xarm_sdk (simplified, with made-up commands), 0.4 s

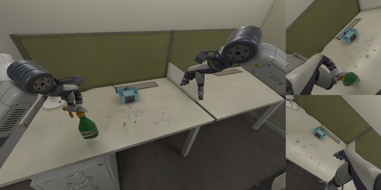R 450 -349 1087, 0 0 -100, 100 0 0, 96, tips 15 -12 123, 21 106 124, 4 106 125, -13 107 122, -28 104 102. L 581 139 1013, 0 0 -100, -98 18 0, 18, tips 15 -29 124, 23 -62 125, 6 -62 125, -10 -43 56, -22 -42 51. Base. Head -18 35. Camera 135 -26 1337, 78 -25 -57, -31 -95 0
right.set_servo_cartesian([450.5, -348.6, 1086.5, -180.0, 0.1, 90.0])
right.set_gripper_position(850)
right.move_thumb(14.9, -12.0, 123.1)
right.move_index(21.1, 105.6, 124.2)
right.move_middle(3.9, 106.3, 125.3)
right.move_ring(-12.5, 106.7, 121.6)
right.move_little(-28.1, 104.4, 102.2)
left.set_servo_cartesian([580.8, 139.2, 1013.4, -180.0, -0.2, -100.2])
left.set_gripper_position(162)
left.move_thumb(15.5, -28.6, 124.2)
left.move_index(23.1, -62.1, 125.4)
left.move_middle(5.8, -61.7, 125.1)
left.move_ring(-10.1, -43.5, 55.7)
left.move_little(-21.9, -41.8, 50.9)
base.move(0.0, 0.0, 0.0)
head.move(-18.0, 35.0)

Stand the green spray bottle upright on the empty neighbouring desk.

right.set_servo_cartesian([449.6, -349.8, 1086.2, -180.0, 0.0, 90.0])
left.set_servo_cartesian([580.3, 138.3, 1015.7, -180.0, -0.1, -100.2])
left.set_gripper_position(33)
left.move_thumb(17.4, -53.5, 115.2)
left.move_index(21.2, -48.0, 120.7)
left.move_middle(5.4, -49.8, 119.2)
left.move_ring(-10.2, -43.7, 55.5)
left.move_little(-21.5, -41.6, 51.3)
base.move(0.0, -27.6, 0.0)
